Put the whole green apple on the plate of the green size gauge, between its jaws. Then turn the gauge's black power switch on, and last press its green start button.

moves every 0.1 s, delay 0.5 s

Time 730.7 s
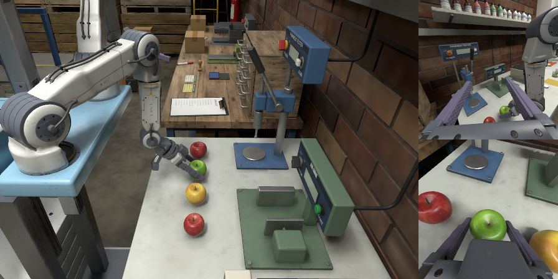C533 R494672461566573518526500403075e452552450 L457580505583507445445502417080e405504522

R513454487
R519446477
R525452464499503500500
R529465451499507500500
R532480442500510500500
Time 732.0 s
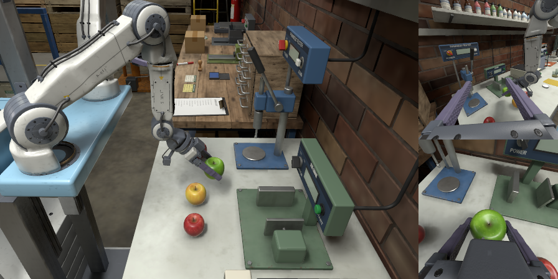C533 R510651435567574510514500401074e464531426 L457580505583507445445502417080e405504522

R540511473
R529508483
R517504491
hold
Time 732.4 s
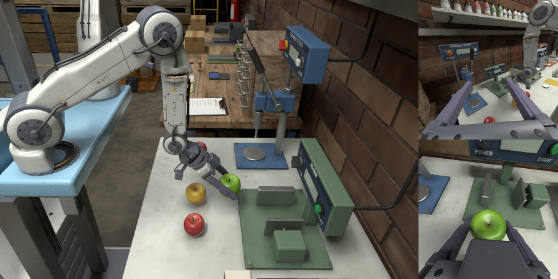C533 R523652414568573502502500400074e474532411 L457580505583507445445502417080e405504522

hold
hold
R502500501
R513505501
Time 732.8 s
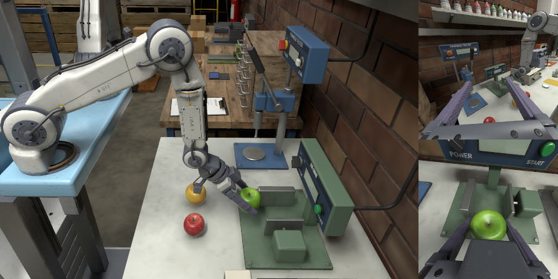C533 R537656404568573500500500400074e480537401 L457580505583507445445502417080e405504522

R526510501
R536514500
R540516500
R538518500
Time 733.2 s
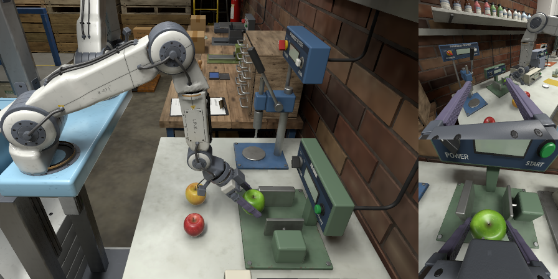C533 R538656403568573500500500400074e480538400 L457580505583507445445502417080e405504522

R535521499
R526521500
R518519500
R509512500
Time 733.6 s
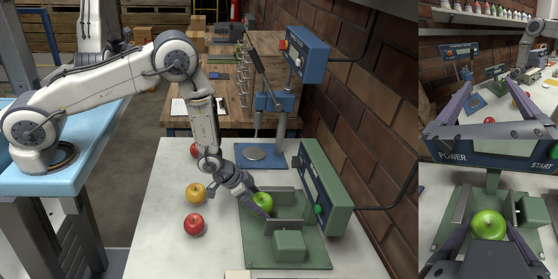C533 R547660404568573500500500400074e482542399 L457580505583507445445502417080e405504522

hold
hold
hold
R500501500500500500510
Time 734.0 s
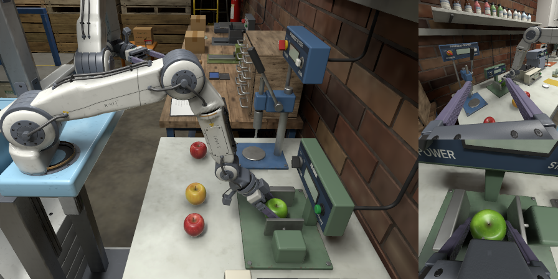C533 R558667404568573500500500400074e486551398 L457580505583507445445502417080e405504522

R500501500500500500504
hold
hold
R499497500500500499500
R494482500500500496500
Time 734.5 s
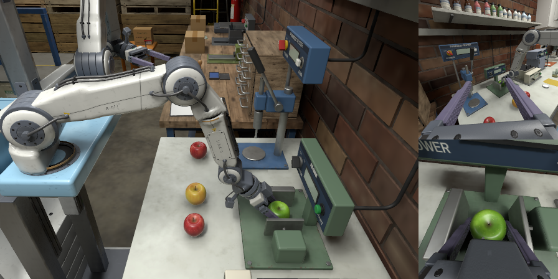C533 R559669404568573500500500400074e487555398 L457580505583507445445502417080e405504522

R488465501500500492500
R484450503500500488500
R483444506498499485500
R489451509492497483500
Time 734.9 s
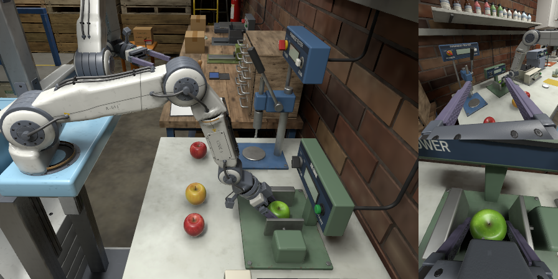C533 R559669404568573500500500400078e487555398 L457580505583507445445502417080e405504522

R496462513484495481500
R503472518478493480500
R507477522475492479500
R509479524473491479500
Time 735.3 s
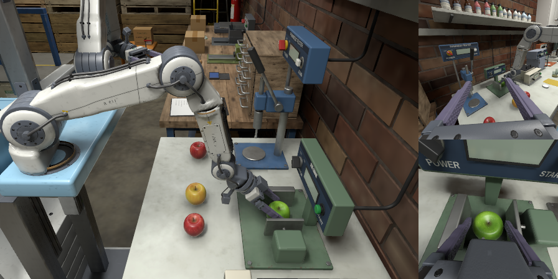C533 R556660404573568500500500400078e485548399 L457580505583507445445502417080e405504522

R509479526473491478500
R509480526473491478500
R508481524473492478500
R508483521473492478500
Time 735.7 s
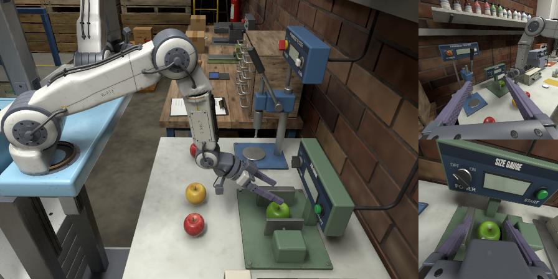C533 R554646408586551497504486401078e481542405 L457580505583507445445502417080e405504522

R509485519475492480500
R518487517482494485500
R529489517490496492500
R533493512
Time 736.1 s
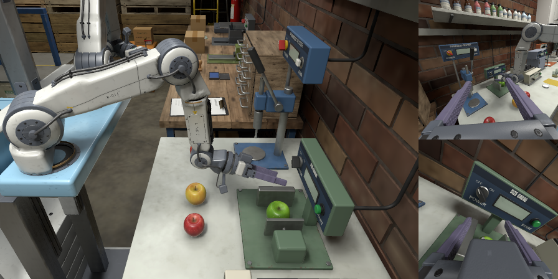C533 R557639416596527494507456411078e481550414 L457580505583507445445502417080e405504522

R530496506
R519499502
hold
hold
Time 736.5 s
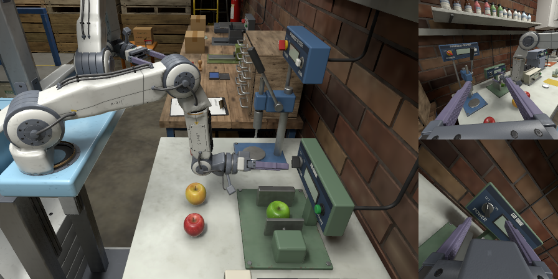C533 R561634423600503499501432427078e482560417 L457580505583507445445502417080e405504522

hold
hold
R500499500500500500460
R500499500500500500460
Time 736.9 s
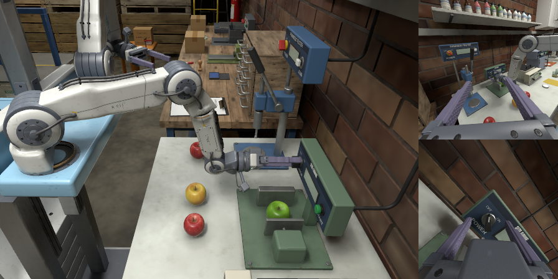C533 R570632426600500500500429429078e483563416 L457580505583507445445502417080e405504522

R500500500500500500460
R500500500500500500460
R500500500500500500462
hold
R500500500
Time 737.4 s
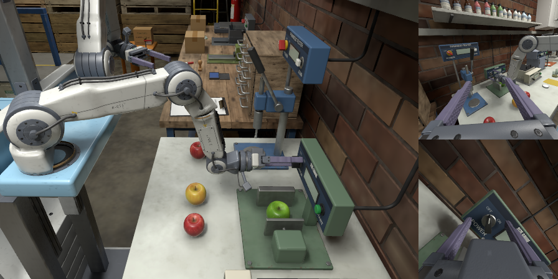C533 R571632426600500500500429429078e483563416 L457580505583507445445502417080e405504522

hold
R500500500508500500500
R500500500523500500500
R500500500541500499500
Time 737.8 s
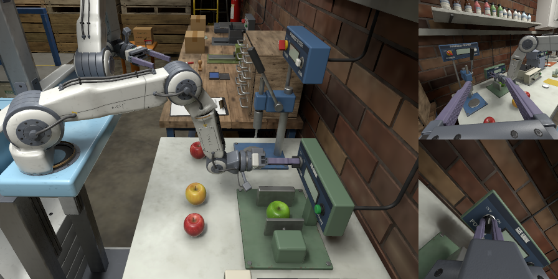C533 R571632426600500500500429429014e483563415 L457580505583507445445502417080e405504522

R500500500555500499500
R500500500564500499500
R500501500568500499500
R500501500568500499500
R500501500565500499500
R500501500557500499500
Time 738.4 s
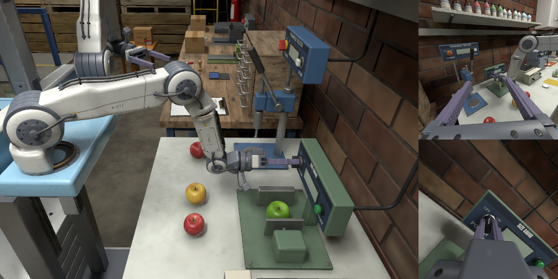C533 R571632426600500500500446416014e483563415 L457580505583507445445502417080e405504522

R500501500546500499500
R500501501532500500500
R500501501518500500500
R500501501508500500500
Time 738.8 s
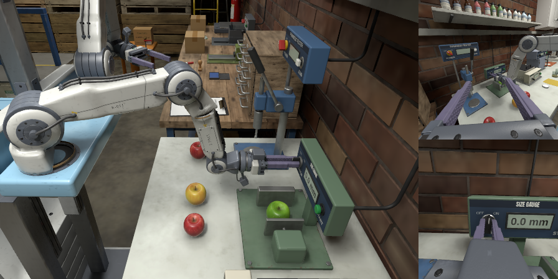C533 R571632426600500500500516401014e483563415 L457580505583507445445502417080e405504522

hold
hold
hold
R500500500500500500500
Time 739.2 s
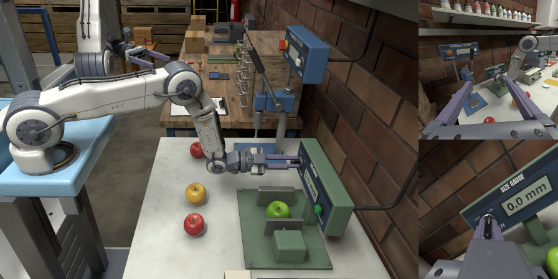C533 R571632426600500500500567426014e483563415 L457580505583507445445502417080e405504522

hold
hold
hold
R500500500500500500512
hold
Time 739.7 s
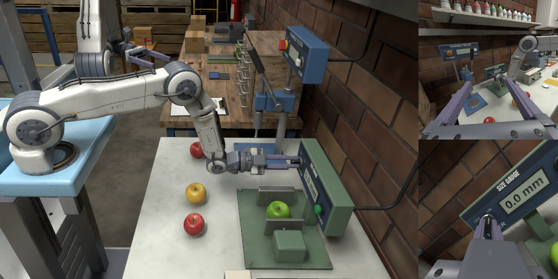C533 R571632426600500500500572430014e483563415 L457580505583507445445502417080e405504522

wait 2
R499500500
R486500499
R470500498
R467500490496498504500
R475501479490497510500
R487501465484495515500
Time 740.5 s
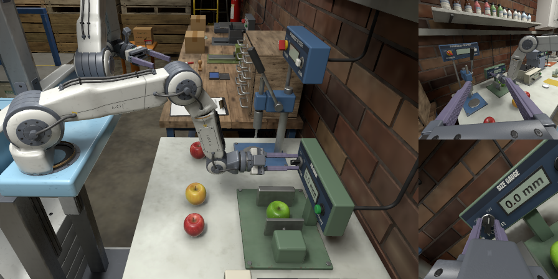C533 R571632426600500500500572430026e483563415 L457580505583507445445502417080e405504522

R494502455480493519500
R498502449477492521500
R499502445476492522500
R498502444476492523500
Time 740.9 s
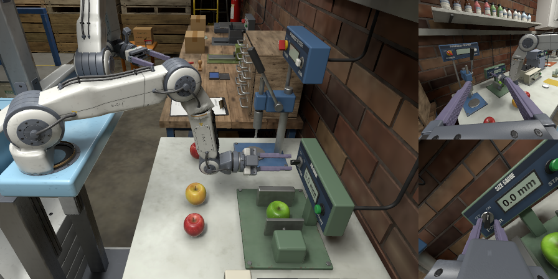C533 R564632425600501501500571429026e482561416 L457580505583507445445502417080e405504522

R498502443476492523500
R497502443476492523500
R497501444476493522500
R497500450478493520500
